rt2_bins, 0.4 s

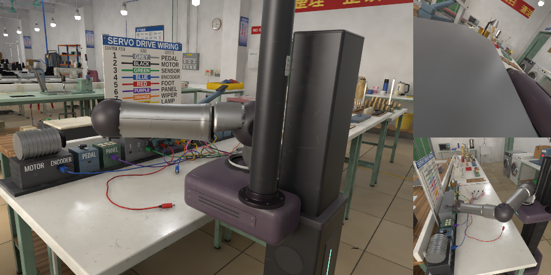R 613 -190 41, 17 -44 -88, -5 -90 44, 13, tips 16 26 106, 17 66 108, 7 43 68, -10 42 59, -22 40 55. Base. Camera -305 611 403, 63 -74 -25, -75 -66 4

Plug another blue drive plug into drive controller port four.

0 121 128 145 138 124 129 227 128 129 128 128 127 128 128 128 131 128 127 131 128 128 129 128 128 128
